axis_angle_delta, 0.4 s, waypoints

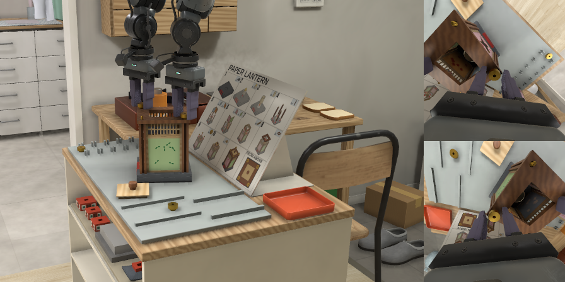R 411 -31 957, 0 0 -100, -41 91 0, 35. L 345 109 957, 0 0 -100, -42 91 0, 35. Base. Camera -182 -1397 1362, 42 85 -31, 90 -44 2

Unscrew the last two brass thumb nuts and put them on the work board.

right position: 0.0 0.0 0.0; rotation: 0.64 -0.40 -0.66 0.1; gripper: 0.0
left position: 0.0 0.0 0.0; gripper: 0.0
base: 0.0 0.0 0.0
